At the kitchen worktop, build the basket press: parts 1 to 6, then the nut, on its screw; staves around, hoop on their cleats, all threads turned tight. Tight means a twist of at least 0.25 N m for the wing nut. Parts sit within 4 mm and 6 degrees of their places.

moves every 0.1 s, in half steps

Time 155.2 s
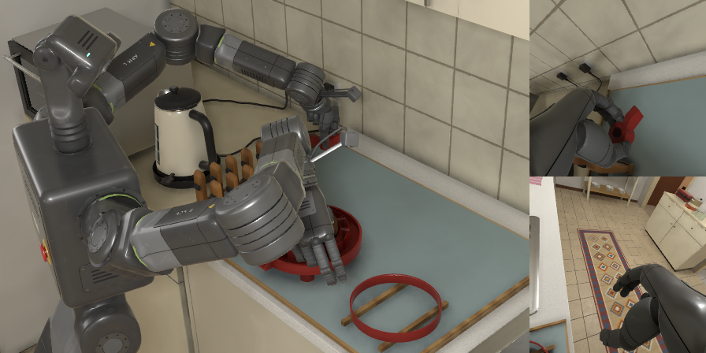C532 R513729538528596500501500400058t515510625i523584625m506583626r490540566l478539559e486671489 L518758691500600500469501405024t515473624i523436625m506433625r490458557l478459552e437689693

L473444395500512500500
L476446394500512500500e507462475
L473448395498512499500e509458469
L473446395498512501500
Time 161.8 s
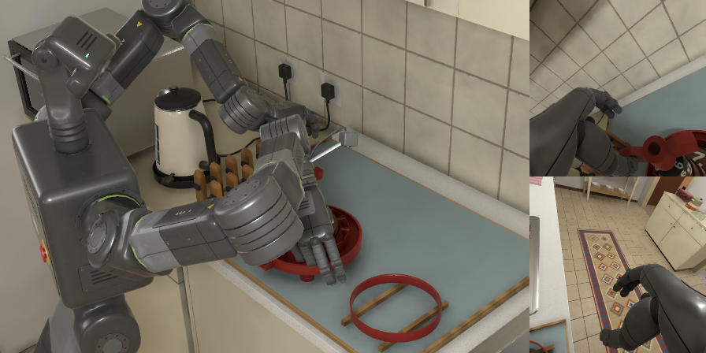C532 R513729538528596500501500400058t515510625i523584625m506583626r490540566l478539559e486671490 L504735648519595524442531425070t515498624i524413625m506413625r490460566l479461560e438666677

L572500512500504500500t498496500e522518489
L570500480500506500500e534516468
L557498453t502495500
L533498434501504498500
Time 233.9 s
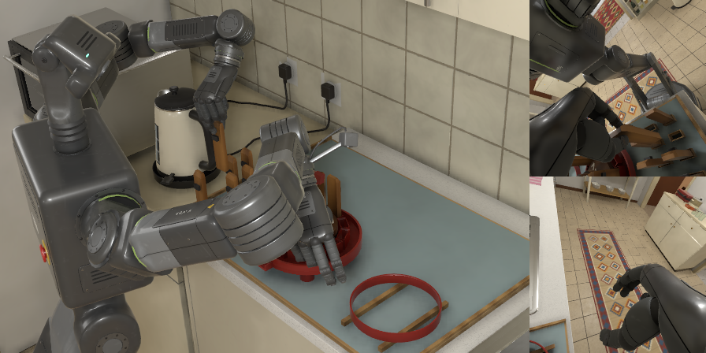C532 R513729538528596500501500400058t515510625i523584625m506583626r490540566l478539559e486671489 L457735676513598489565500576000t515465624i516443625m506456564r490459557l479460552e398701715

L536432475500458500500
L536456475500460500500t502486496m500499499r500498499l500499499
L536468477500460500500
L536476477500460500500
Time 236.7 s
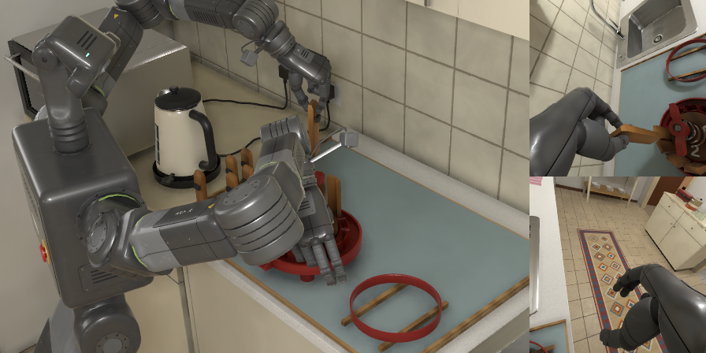C532 R513729538528596500501500400058t515510625i523584625m506583626r490540566l478539559e486671490 L510713644505598517405499531001t515464624i516443625m506455563r490457556l478458551e423667692

L536526477501458498500e538474446
L535528479499458498500e542480445
L535534479498460499500e546490446
L534554481500460500500e552500446
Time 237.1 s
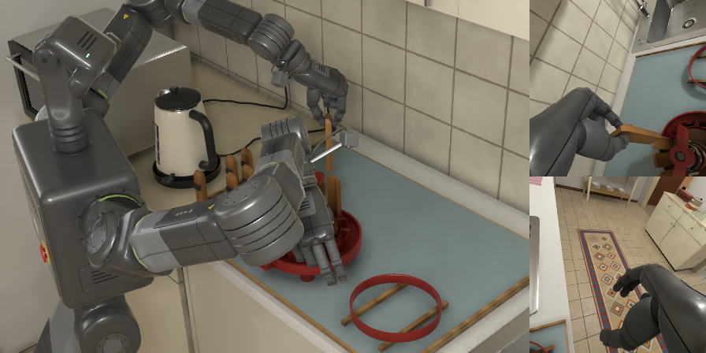C532 R513729538528596500501500400058t515510625i523584625m506583626r490540566l478539559e486671490 L518719640501599517400500504001t515464624i516443625m506455563r490457556l478458551e431663682

L532576482500464500500t503486495e556512447
L523594486501474498500e550524462
L515600492501482498500e544544483
L503590497e537556502
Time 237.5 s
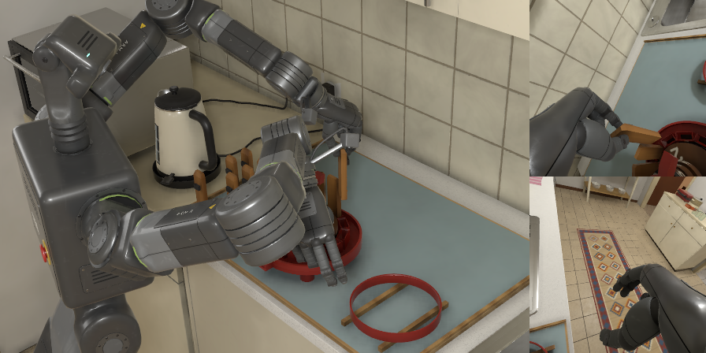C532 R513729538528596500501500400058t515510625i523584625m506583626r490540566l478539559e486671490 L524736637497598517401500484000t516464624i516443625m506455563r490457556l478458551e441668674

L498568499
L498536501
hold
hold
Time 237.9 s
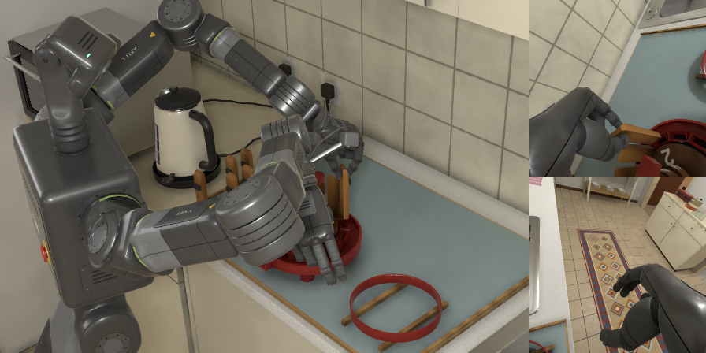C532 R513729538528596500501500400058t515510625i523584625m506583626r490540566l478539559e486671490 L524746637497598517402500483000t516464624i516443625m506455563r490457556l478458551e445674675

hold
hold
hold
L495498503
L495498505
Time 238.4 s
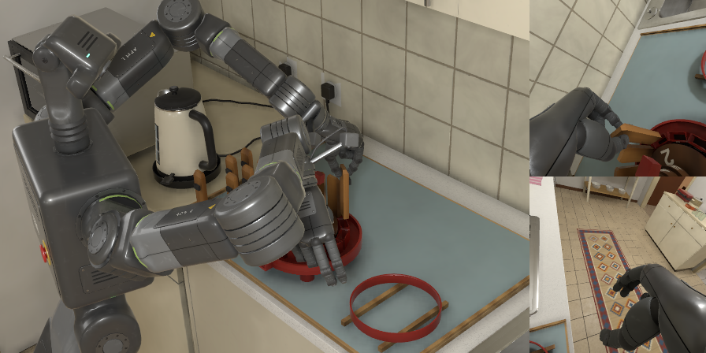C532 R513729538528596500501500400058t515510625i523584625m506583626r490540566l478539559e486671490 L524746636497598517401500483000t516464624i516443625m506455563r490457556l478458551e445674675

hold
L497496503500498500500
hold
hold
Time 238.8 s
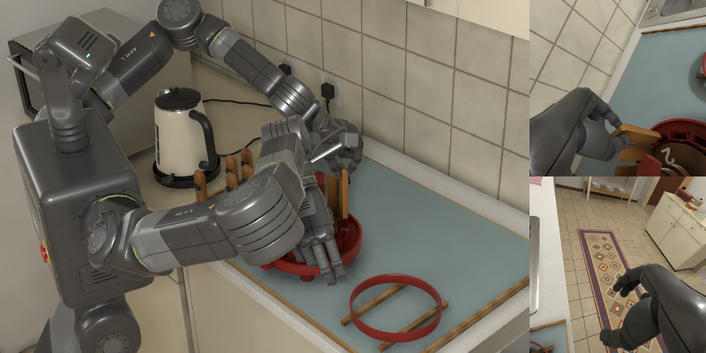C532 R513729538528596500501500400058t515510625i523584625m506583626r490540566l478539559e486671490 L524746637497598517402500482000t516464624i516443625m506455563r490457556l478458551e444674675

hold
L494508500498502499500
L492518500
L492524500499502498500
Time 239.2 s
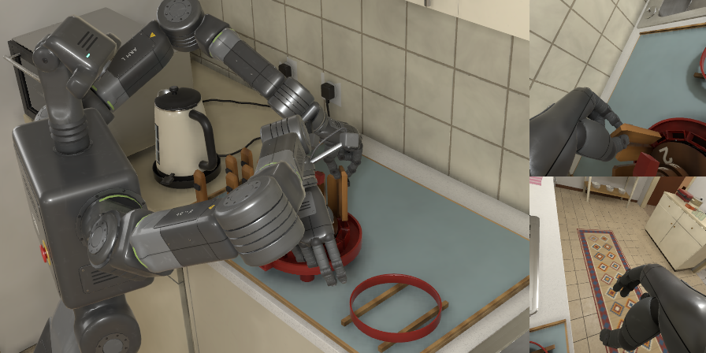C532 R513729538528596500501500400058t515510625i523584625m506583626r490540566l478539559e486671490 L523748637497599517401500483000t516464624i516443625m506455563r490457556l478458551e445675676

L496524501
L496526501
L496528501e509524507
L498528499e512536510
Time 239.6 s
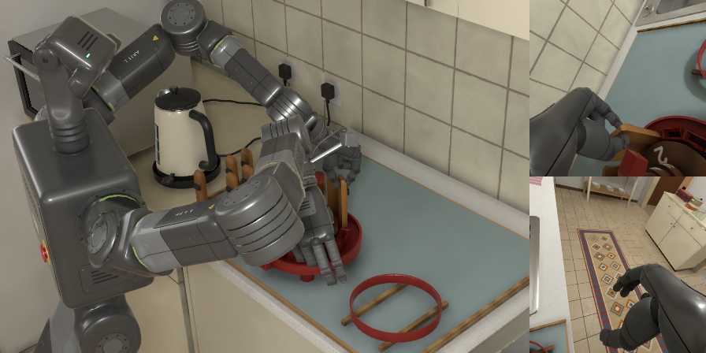C532 R513729538528596500501500400058t515510625i523584625m506583626r490540566l478539559e486671490 L523753637498599517401501483000t516464624i516443625m506455563r490457556l478458551e446678677

L498528501
L498518501
hold
hold
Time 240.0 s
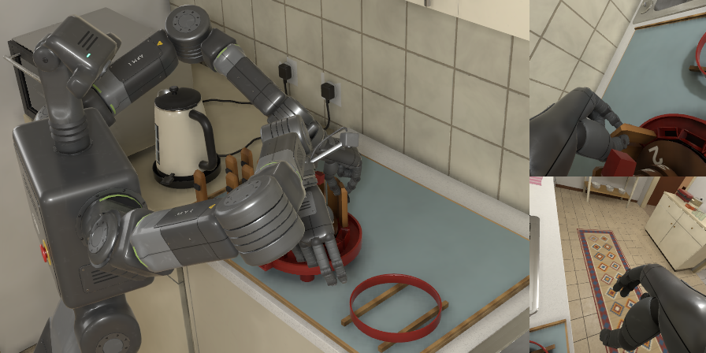C532 R513729538528596500501500400058t515510625i523584625m506583626r490540566l478539559e486671490 L523758637498599517401501483000t516464624i516443625m506455563r490457556l478458551e447682678

hold
L498498501t501487496
R501496502500494500500 L497488503t500493498i501507498
R509492507500486500500 L495468505500502500500t501500500i500501500
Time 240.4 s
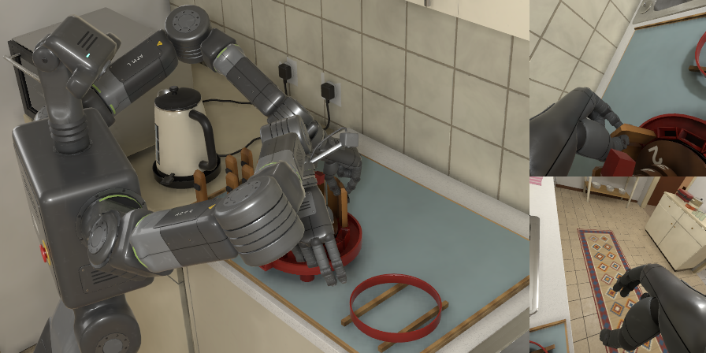C532 R513729538528596501502500400058t515510625i523584625m506583626r490540566l478539559e486671489 L523757637498599517401501483001t515464624i516442625m506455563r490457556l478458551e447682678

R516488509500474500500 L489442511502506501500t500501500i500499500
R522484510500466500500 L478426519504514501500t500501500i500499500
R526482511500462500500 L464432533506522500500t500502500i500498500
R527482514500460500500 L452452545510530501500t500502500i499497500e440472550
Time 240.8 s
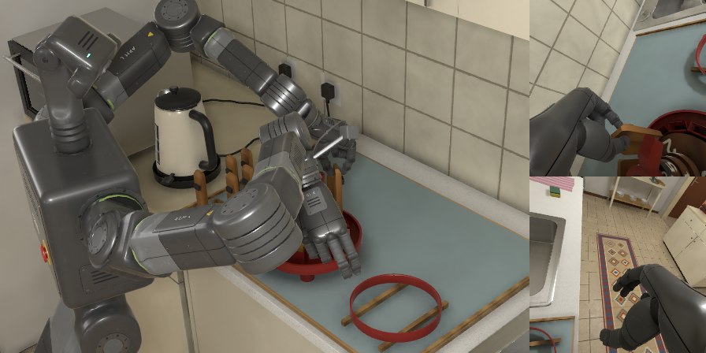C532 R518727540527596507523500403058t515510625i523584625m506583626r490540566l478539559e484672487 L520745640499598519400501492004t515467624i516440626m506455563r490457556l478458551e440676683

R529482514498460499500 L446476553512534501500t500508500i499492500m500501504r500500503l500501503e434482556
R529482514498460499500 L443496555513536499500t500513500i500487500r500501504e434496558
R530482512500460500500 L443510557513538499500i500489500m500501508r500502507l501502506
R529484514500460500500 L443516555513538497500m500500505l500501504
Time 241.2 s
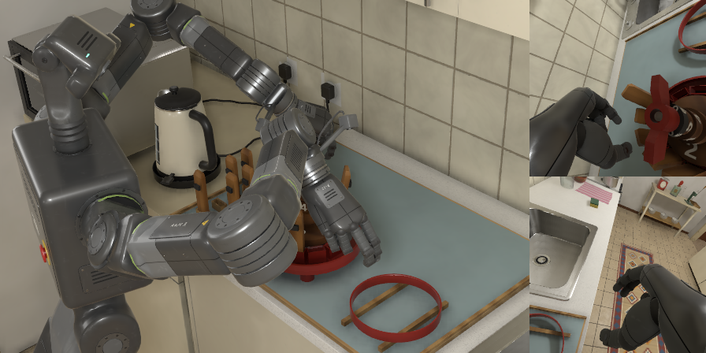C532 R524723543523596513549500413058t515510625i523584625m506583626r490540566l478539559e483675483 L509743651505596527401501517021t515478625i515428626m506456568r490459560l478460554e427675695

R530484512501460498500 L443518555511538497500m500500506r500499503l500500503
R529484514501460498500 L441518554511538497500m500501503r500500502l500500502
R530482512500460500500e487514480 L441518556511536497500m500500502r500500502e418522550
R529482514500460500500e488510482 L441518554512536495500m500500502e413524542
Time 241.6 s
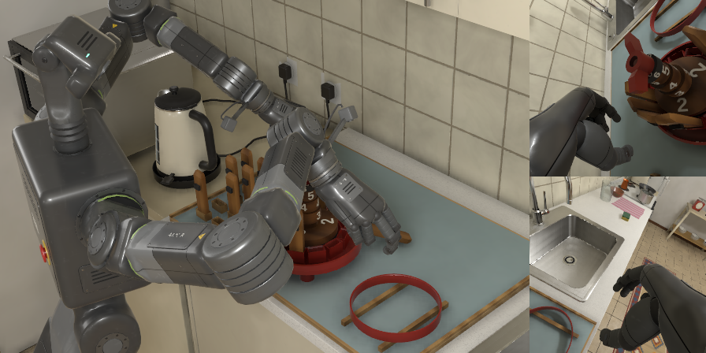C532 R531721545519596519571500430058t515510625i523584625m506583626r490540566l478539559e481679479 L498747662515593532409501541024t515480624i515426626m506457573r490459565l478460558e411680706

R530482512500460500500 L443520557512538495500r500501501l501500501
R530482512500460500500 L443520557510538493500m500500501r500501501e403550542
R530482512498460499500 L443522557510538493500e401560537
R529484514499460498500 L443528557510536493500e401568528
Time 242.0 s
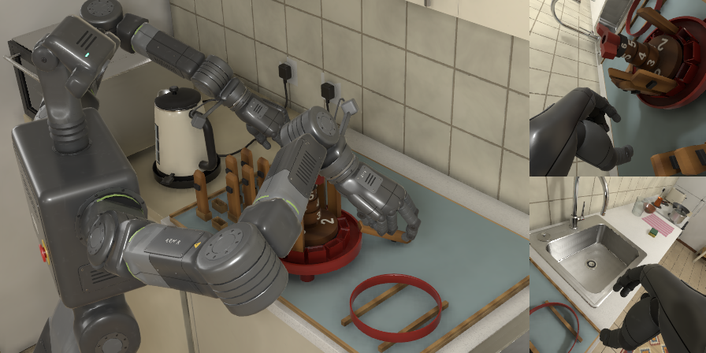C532 R537717548512597523588500452058t515510625i523584625m506583626r490540566l478539559e480681476 L488751673529590534423501563024t515480624i515426626m506457574r490460566l479460559e392689714

R531486515501460498500 L449542550508532494500e416566518
R532484513500460500500 L460558539505526495500e441558511
R532486513500460500500 L477560523505516497500e469542506
R532494511500460500500 L490556512502508499500e493532502
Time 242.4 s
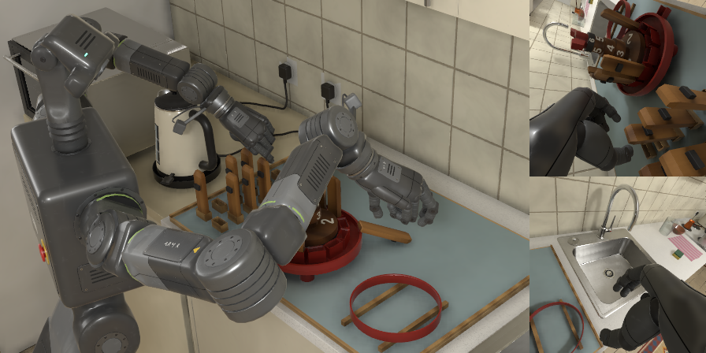C532 R543715551506597525598500478058t515510625i523584625m506583626r490540566l478539559e480683475 L480761681538587532435500576024t515481624i515426626m506457574r490460566l479460559e379700716

R530508511500464500500 L499538502
R523522508500472500500
R513526506500482500500
R506514502
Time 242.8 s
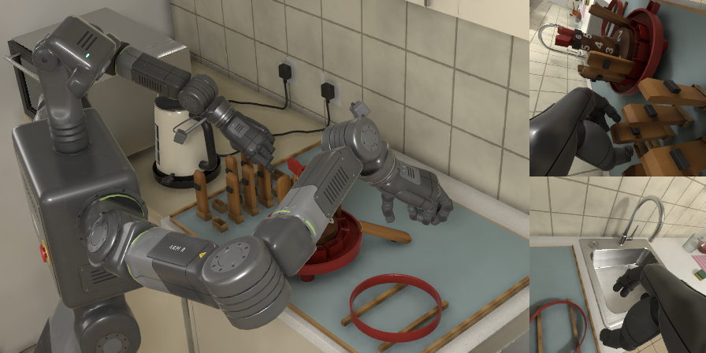C532 R548718553500597525600500498058t515510625i523584625m506583626r490540566l478539559e481686475 L480766681538587531436500577024t515481624i515426626m506457574r490460566l479460559e379703717

R500502500
hold
L498500501
hold
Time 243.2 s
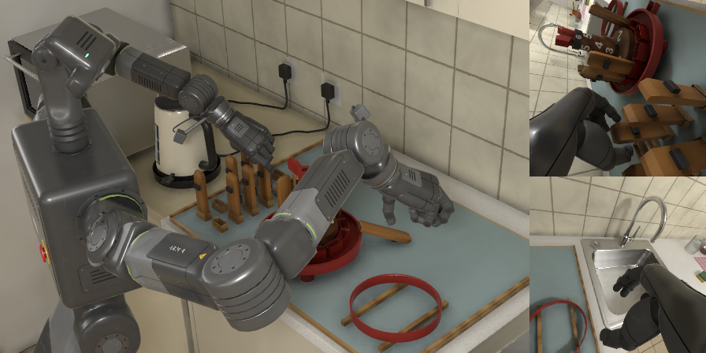C532 R548719553500597526600500499058t515510625i523584625m506583626r490540566l478539559e481686475 L480766681538587531436500577024t515481624i515426626m506457574r490460566l479460559e379703716

hold
hold
L501500498
R499498498
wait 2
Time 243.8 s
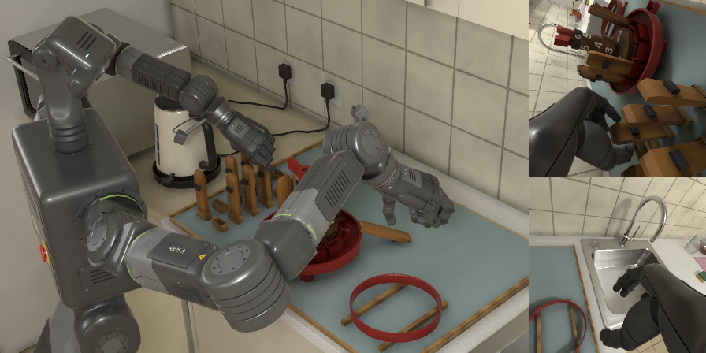C532 R548719553500597526600500499058t515510625i523584625m506583626r490540566l478539559e481686475 L480767681538587531436500577024t515481624i515426626m506457574r490460566l479460559e380703717

hold
Lt500497500i500504500
Lt500495500i500506500
Lt500495500i500507500
Lt500495500i500507500
